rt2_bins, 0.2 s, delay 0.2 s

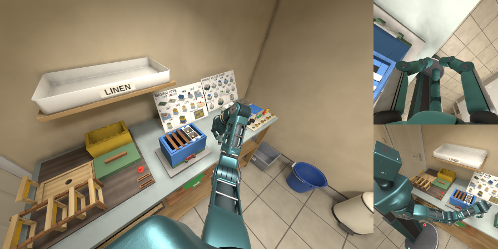R 499 343 1011, 9 -3 -100, 16 -99 5, 17, tips 0 -16 152, 14 8 153, -15 9 152. Base. Head 55 42. Camera 78 69 1543, 43 61 -67, 82 -57 0

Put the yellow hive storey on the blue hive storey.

0 128 128 128 128 128 128 226 128 128 128 128 128 128 128 128 128 108 128 128 128 128
